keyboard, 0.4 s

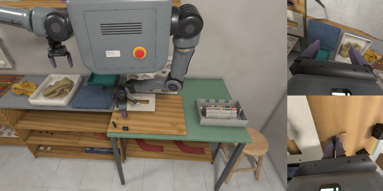R -159 897 866, 0 100 0, 2 0 -100, 11. L -522 549 966, 0 100 0, -100 0 -2, 94. Base. Camera 926, -2 64 77, 100 3 0

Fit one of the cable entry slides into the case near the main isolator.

R> d4 r32 w1 e1 x11
